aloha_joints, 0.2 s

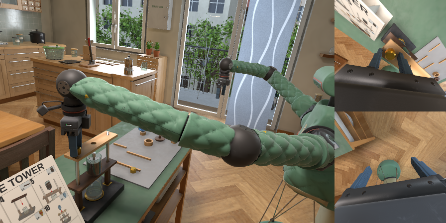R joints 115 49 -94 115 -69 97 -114, 658 -186 261, 0 0 -100, 0 -100 0, 110. L joints 120 62 -113 46 97 -103 -162, 784 893 273, 0 0 -100, 59 -81 0, 42. Torso joints 452. Base. Camera 244 1307 660, 45 -82 -35, -86 -51 10
[2.102, 1.079, -1.965, 0.797, 1.688, -1.792, -2.825, 0.39, 2.009, 0.857, -1.638, 2.001, -1.205, 1.688, -1.984, 1.00, 0.452, 0.000, 0.000, 0.000]

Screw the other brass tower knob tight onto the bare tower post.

[2.121, 1.075, -1.956, 0.805, 1.681, -1.817, -2.754, 0.39, 2.009, 0.857, -1.638, 2.002, -1.205, 1.687, -1.984, 1.00, 0.452, 0.000, 0.000, 0.000]
